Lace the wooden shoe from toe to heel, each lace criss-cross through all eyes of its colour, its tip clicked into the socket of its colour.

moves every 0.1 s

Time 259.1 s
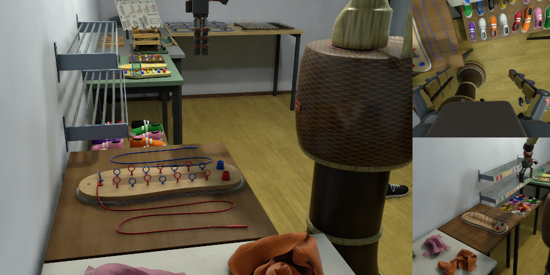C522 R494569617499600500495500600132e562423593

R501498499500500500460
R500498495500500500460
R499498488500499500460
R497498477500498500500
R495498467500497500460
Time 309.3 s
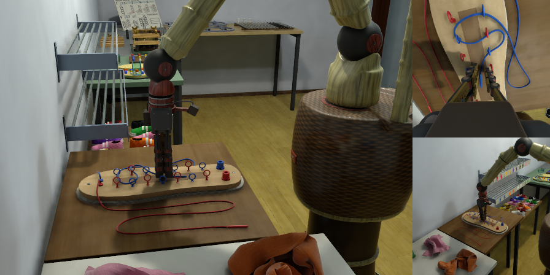C522 R471628510500600500497500600016e541486541

R501499501
hold
hold
hold
hold
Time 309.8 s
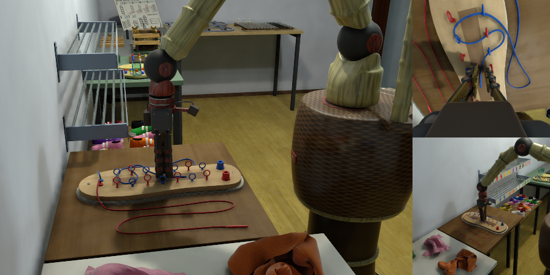C522 R471628510500600500497500600016e541486541

hold
hold
hold
hold
hold
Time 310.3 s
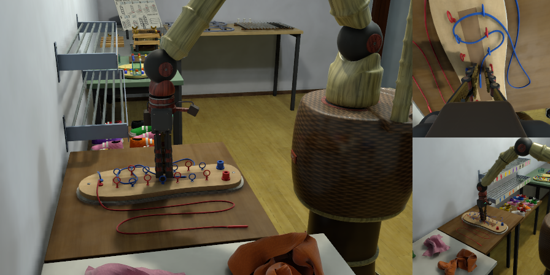C522 R471628510500600500497500600016e541486541

hold
hold
hold
hold
hold
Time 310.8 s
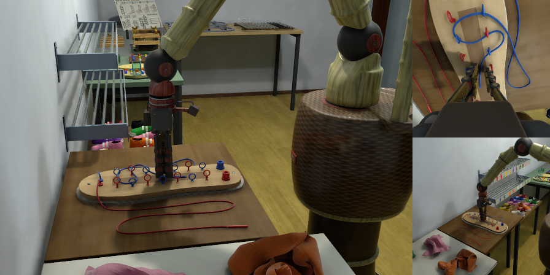C522 R471628510500600500497500600016e541486541

hold
hold
hold
hold
R502502500
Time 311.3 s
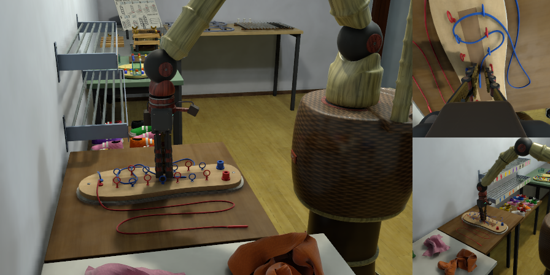C522 R471628510500600500497500600016e541486541

R503505499500501500500
R503505499
hold
hold
hold
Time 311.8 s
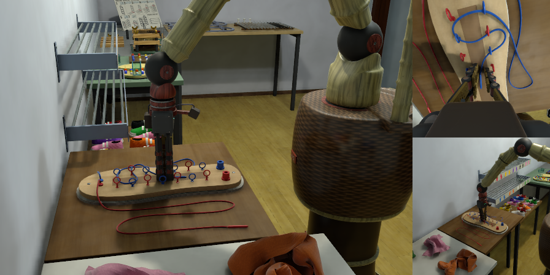C522 R472629510500600500498500600016e541487540

hold
hold
R501500501500500500492
R501500501500500500492
R501500501500500500492
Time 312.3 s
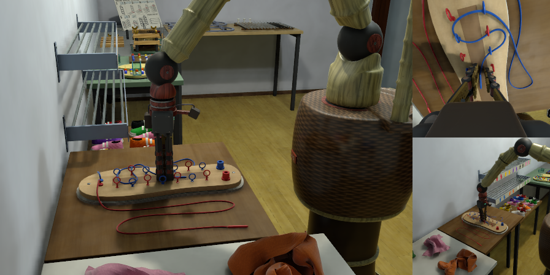C522 R472629510500600500498500600016e541487540

hold
hold
R501499501500500500486
hold
R501498501
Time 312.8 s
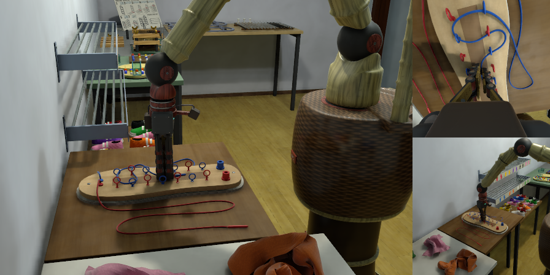C522 R472630510500600500498500600003e541487540

hold
hold
R501493501
R501485501
R501477500
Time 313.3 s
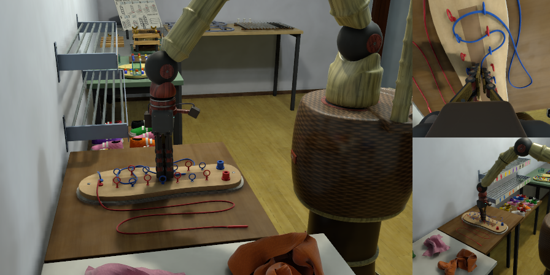C522 R472628510500600500498500600003e542485541

R502474498500501500500
R504478492500503500500
R507485484500505499500
R510495475500505499500
R513502467500506500500
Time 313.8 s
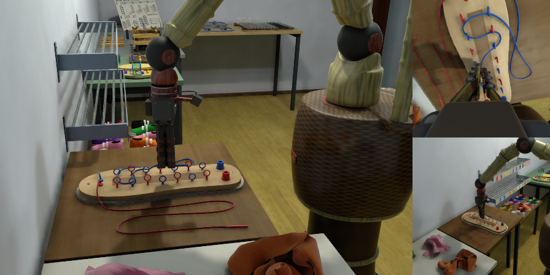C522 R474619504500600500503500600003e545482539

R516508463
R518514462500500500500
R517517465499495500500
R514515467499491500500
R509508468499485500500
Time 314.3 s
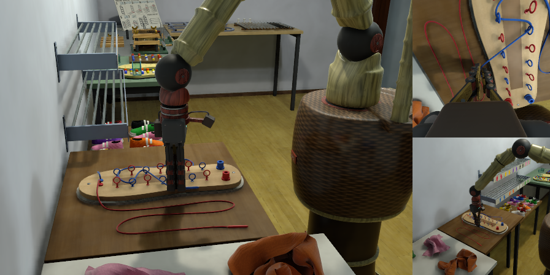C522 R481627485500600501500499600003e547487528

R507503467499479500500
R504500471499476500500
R503499479499475500500
R499498491499473500500
R496497502499468500500
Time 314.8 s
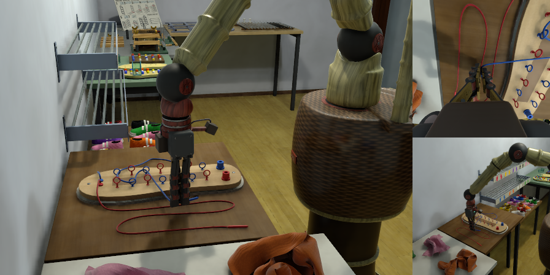C522 R483628472500600500461500592003e547491521

R493496510499461500500
R491495513499456500500
R490495515500452500500
R490496517500451500500
R490497518500454500500
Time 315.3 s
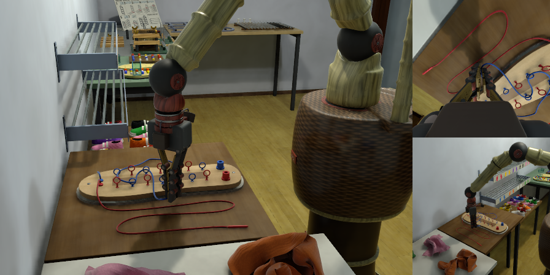C522 R478627478500600500408500540003e545490525

R490497518500461500500
R492497516500470501500
R495497512500478501500
R498498508500487500500
hold
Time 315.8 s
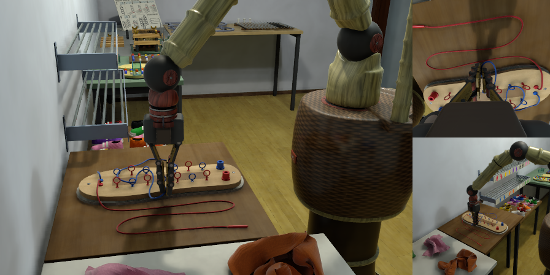C522 R474626485500600500400500492003e543490528

R500498501500499500500
hold
hold
hold
R504498504
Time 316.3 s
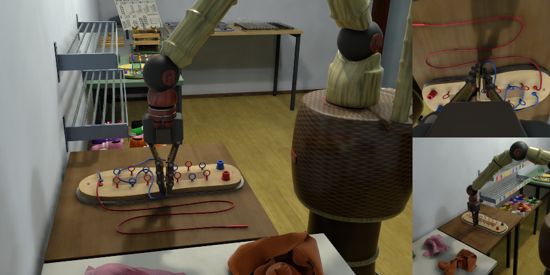C522 R474626485500600500400500491003e543490528

R506499508500501500500
R505499512
R500498514500501500500
R496499516
R495500517
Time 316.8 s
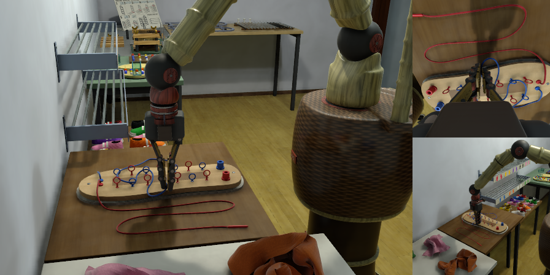C522 R474627491500600500400500493003e543488531

R495500516
R497499513
R498498508
hold
hold
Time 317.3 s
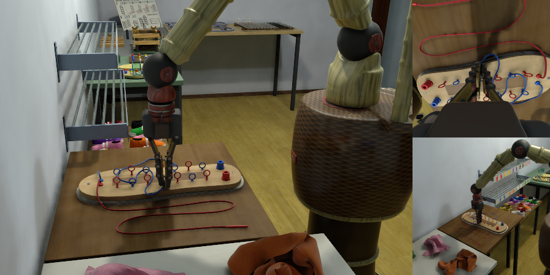C522 R473627495500600500400500493003e542488533

hold
R501499501500500500522
hold
hold
hold
hold
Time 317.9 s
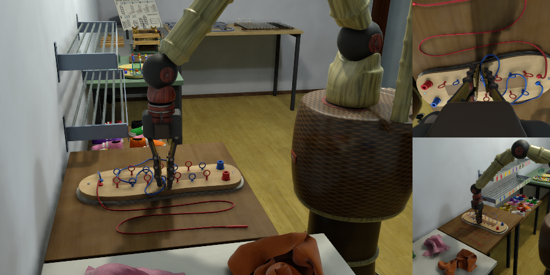C522 R473627495500600500400500493016e542488533

hold
hold
hold
R501497501
R500495502499496500500
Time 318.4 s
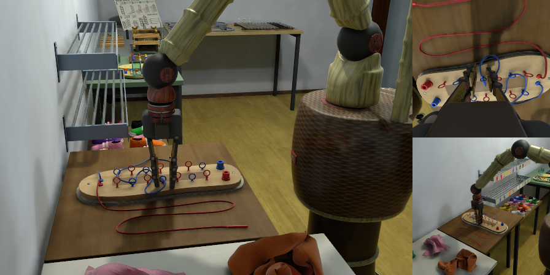C522 R473627495500600500400500493025e542488533

R499494504499492500500
R498494508500491500500
R498496512500494500500
R497497520
R496498527
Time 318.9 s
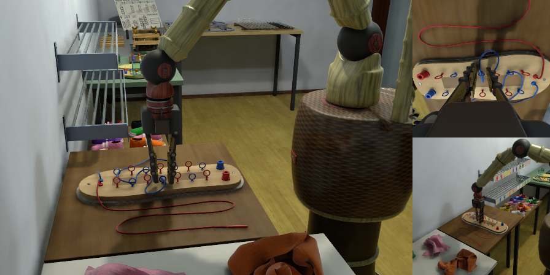C522 R471626500500600500402500482025e542487536

R496498526
R497498519
R499498510
hold
hold
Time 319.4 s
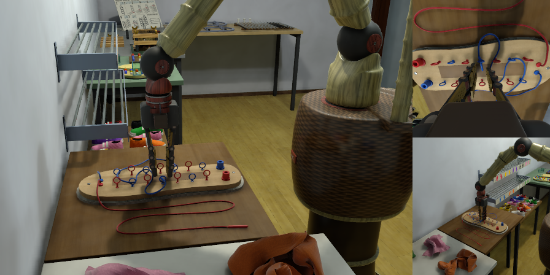C522 R470626508500600500402500482025e541486540

hold
hold
R500499501500495501488
R499500500500490501500
R499501499500488500500
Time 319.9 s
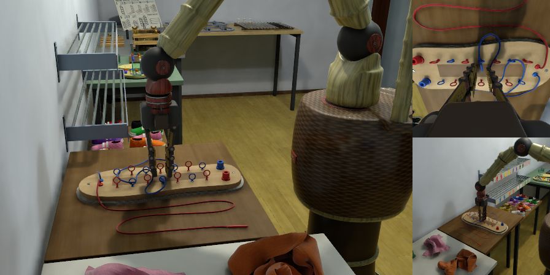C522 R470626508500600500403500476025e541486540

R499502499500489500500
R500505500500493500500
R501506501
R502504501
R501500501
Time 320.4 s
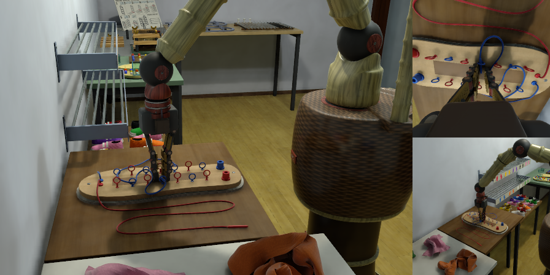C522 R469629507500600500406500466013e540488539

hold
hold
R501498501500500500487
hold
hold
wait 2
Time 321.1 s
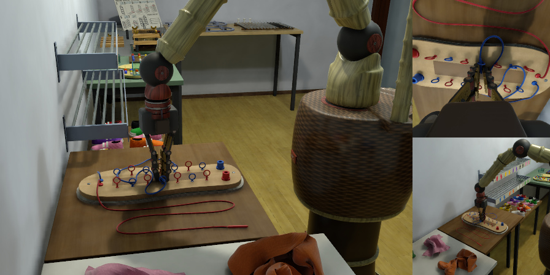C522 R469629507500600500406500466006e540488539

hold
hold
hold
R501498502500503500500
R501498504500509500500
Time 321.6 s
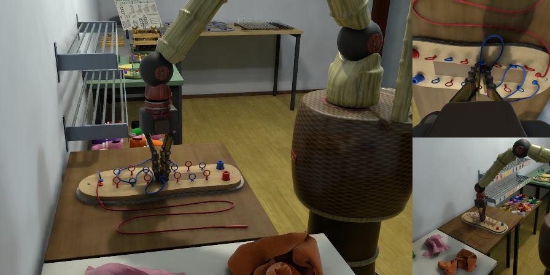C522 R469629507500600500405500469005e539488539

R501497507500516500500
R501496508500521500500
R504496507500524500500
R508497505500526500500
R513498504500531501500
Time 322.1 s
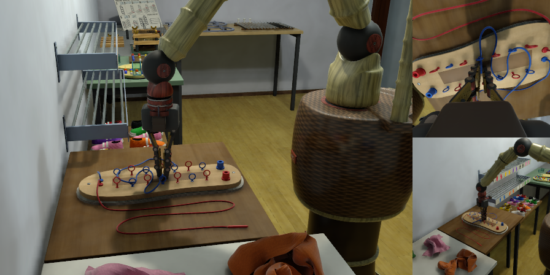C522 R471628510500600500400500508005e540487540

R518498503500538501500
R523497504500543500500
R527497505500545499500
R529497507500544499500
R531498507500543499500
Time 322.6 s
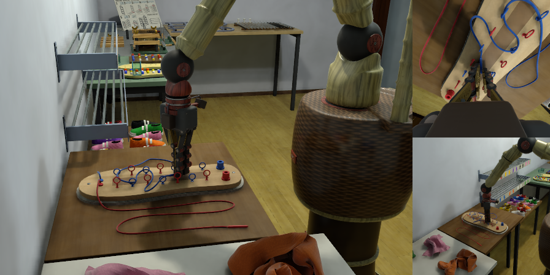C522 R483628512500600500431500573005e546481542

R528498507500538500500
R524499506500532500500
R518500505500523500500
R514500504500514499500
R510500504500506499500
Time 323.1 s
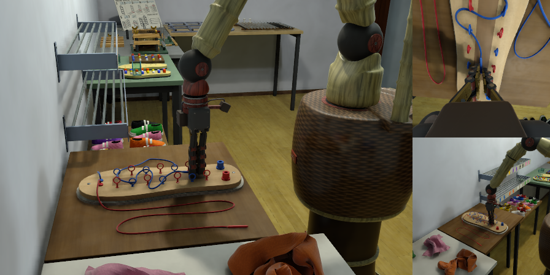C522 R493629514500600500468500595005e552478543

hold
hold
hold
hold
R501499501500501501510
hold
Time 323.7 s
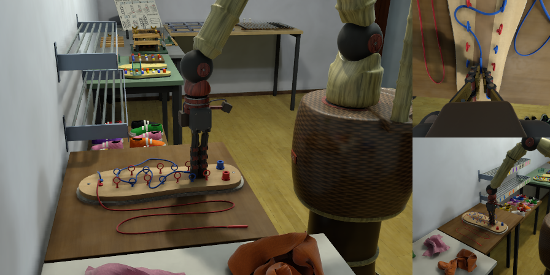C522 R494629514500600500469500595005e552477543

hold
hold
hold
hold
R500497500
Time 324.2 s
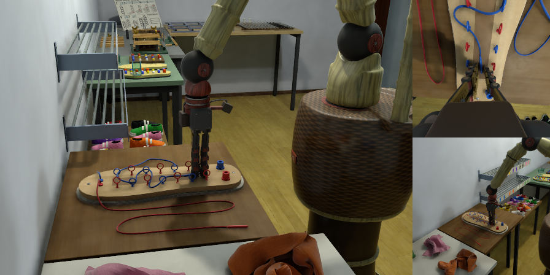C522 R494629514500600500469500595016e552477543

R495495498
R488494496
R479495494
R474498492
R475498492
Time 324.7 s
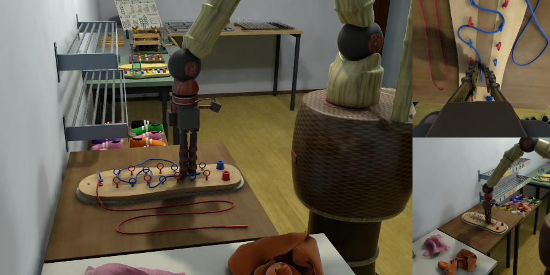C522 R485628511500600500469500595016e549480542

R483499495
R492497498
hold
hold
R498497500
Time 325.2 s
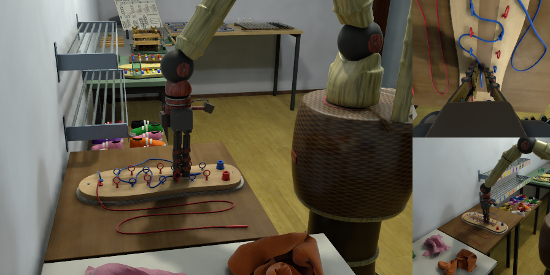C522 R481628510500600500469500595016e546482541

hold
R501499501500500500500
hold
hold
hold
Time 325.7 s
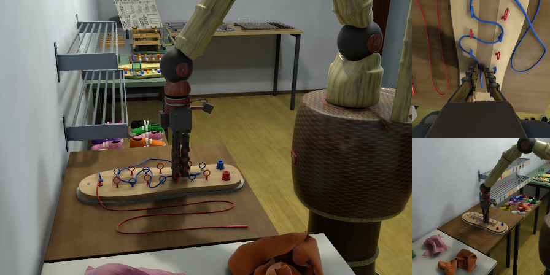C522 R481628510500600500469500595016e546482541

hold
hold
hold
hold
hold
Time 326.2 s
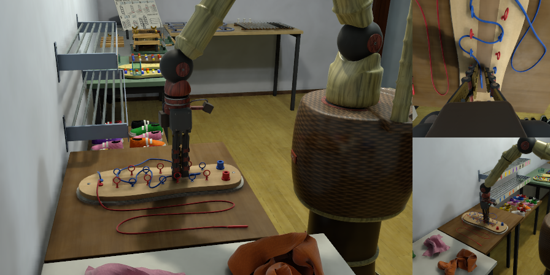C522 R481628510500600500469500595016e546482541

hold
hold
hold
R502500500500499500500
R503502500500498500500
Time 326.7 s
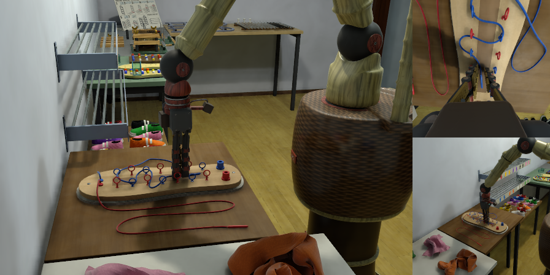C522 R481628510500600500468500595016e546482541

R504504500
R503504501500499500500
R503502501500499500500
hold
hold
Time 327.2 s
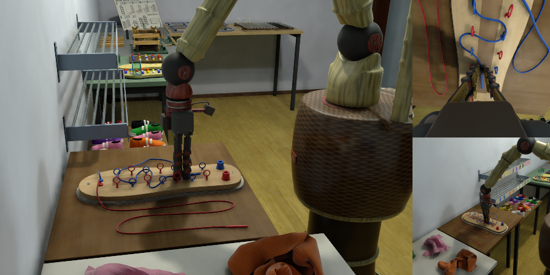C522 R482629510500600500467500594015e546482540

R501500501500500500492
R501500501500500500492
R501500501500500500492
hold
hold
R501500501500500500493
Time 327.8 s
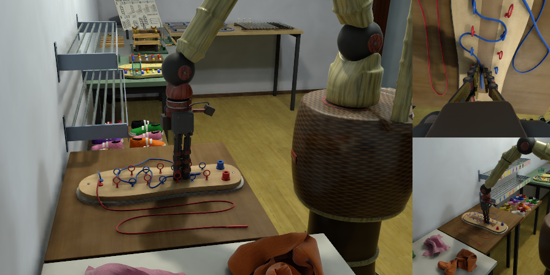C522 R482630510500600500467500594006e546483540

R501499501500500500494
hold
hold
hold
hold
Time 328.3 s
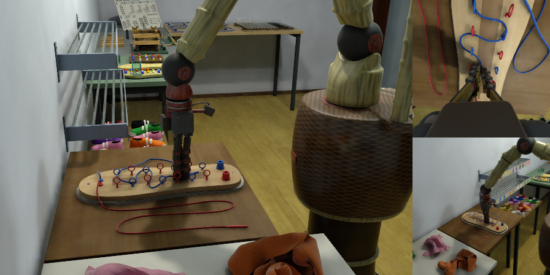C522 R482630510500600500467500594003e546483540

hold
R501494501
R501486501
R500478501
R500474503
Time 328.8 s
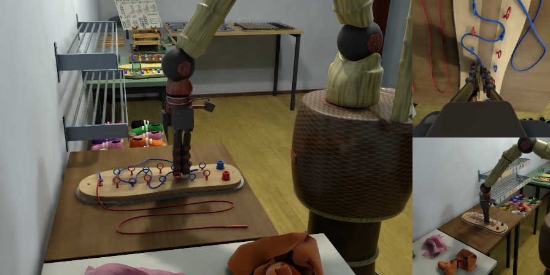C522 R482626510500600500467500594003e548480541

R500477509500498500500
R500485517500496500500
R499493527500495500500
R499499536500494500500
R500505541
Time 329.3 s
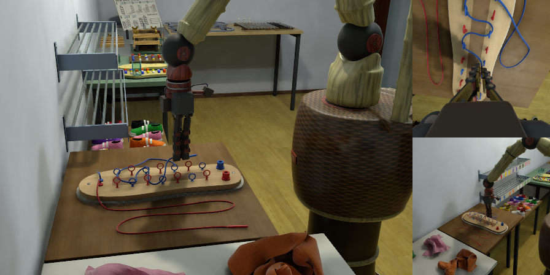C522 R482620520500600500461500592003e550476547

R502512542500499500500
R503516541500503500500
R502516538500506500500
R499511535501511500500
R496506534501517500500
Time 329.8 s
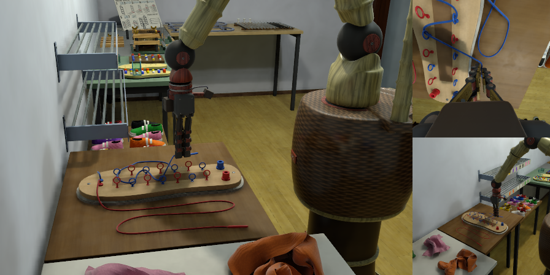C522 R482627539500600499467501594003e547477556

R494502531501522500500
R494500527500523500500
R495499517501525500500
R496498507501527501500
R496497496501532501500
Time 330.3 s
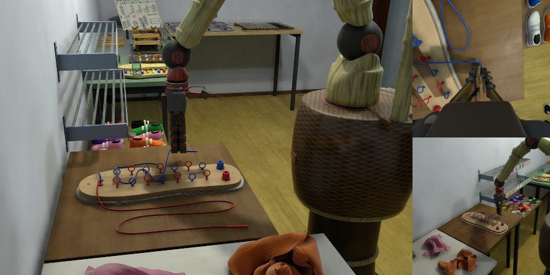C522 R479628550500600500508500600003e545478561

R496496489500539500500
R496496485500545500500
R497496485500547500500
R497496484500547500500
R496496483500547500500
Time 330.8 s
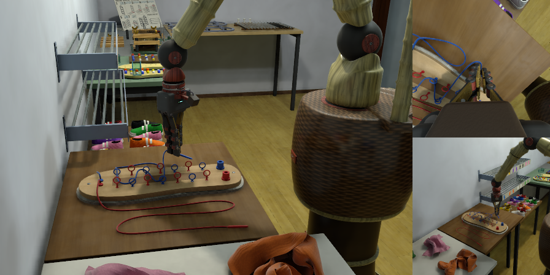C522 R477627543500600500573500568003e544479558

R496497483500544501500
R497498485500539501500
R498498488499530501500
R499497492499521500500
R499498496499513500500
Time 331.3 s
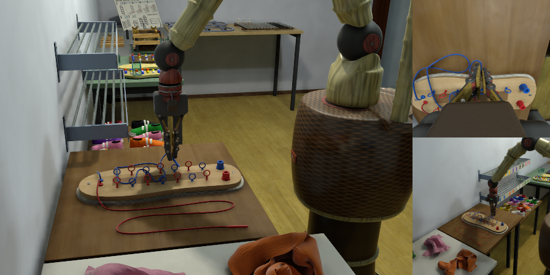C522 R475627536500600500599500514003e543480554

R500498499
hold
R501498501500500500500
hold
hold
R498496498500501500500
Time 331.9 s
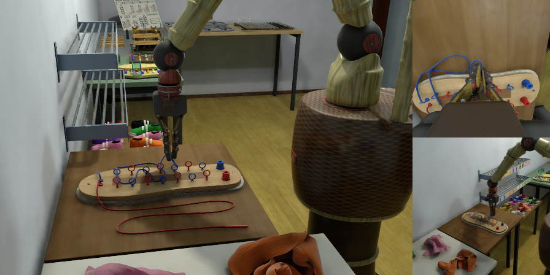C522 R474627535500600500600500509003e543480554

R496494494
R497495490500501500500
R502498489500501500500
R506500487
R507500485
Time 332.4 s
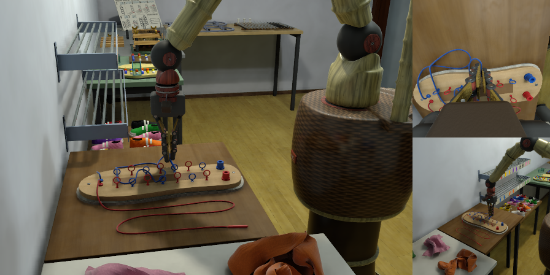C522 R474626530500600500600500507003e543480551

R507501486
R506501488
R504500494
hold
hold
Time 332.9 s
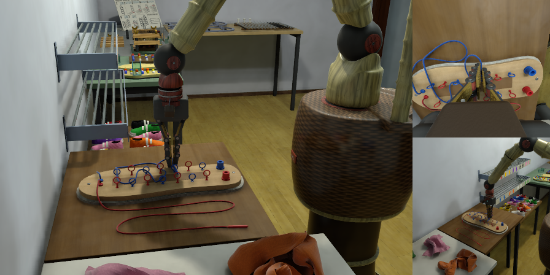C522 R476627525500600500600500507003e544481549

hold
hold
R501498500500500500522
hold
hold
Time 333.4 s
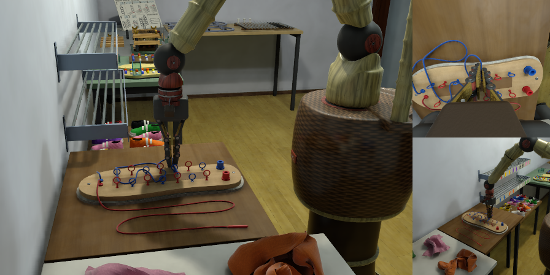C522 R476627525500600500600500507005e544481549

hold
hold
hold
hold
hold
